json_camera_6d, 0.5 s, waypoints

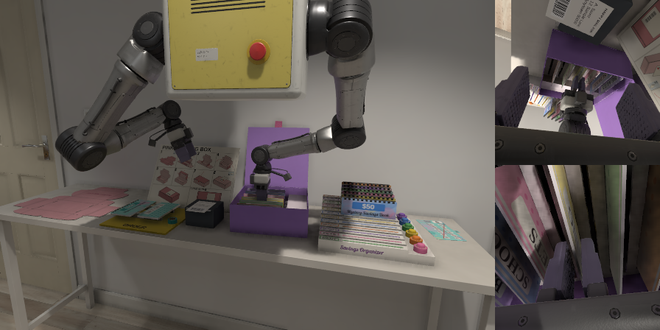R 59 130 1145, 0 98 20, -19 19 -96, 12. L -222 -35 1079, 39 91 17, 3 -20 98, 94. Base. Camera 1253, 0 -98 -20
{"right": {"position": [0.059, 0.130, 1.145], "rotation": [0.981, 0.041, -0.190, -0.194, 0.194, -0.962], "gripper": 0.012}, "left": {"position": [-0.222, -0.035, 1.079], "rotation": [-0.922, 0.374, 0.099, 0.026, -0.196, 0.980], "gripper": 0.094}, "base": [0.000, 0.000, 0.000]}

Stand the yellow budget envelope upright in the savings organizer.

{"right": {"position": [0.059, 0.133, 1.145], "rotation": [0.979, 0.044, -0.197, -0.202, 0.189, -0.961], "gripper": 0.000}, "left": {"position": [-0.222, -0.035, 1.080], "rotation": [-0.922, 0.374, 0.099, 0.026, -0.196, 0.980], "gripper": 0.094}, "base": [0.000, 0.000, 0.000]}
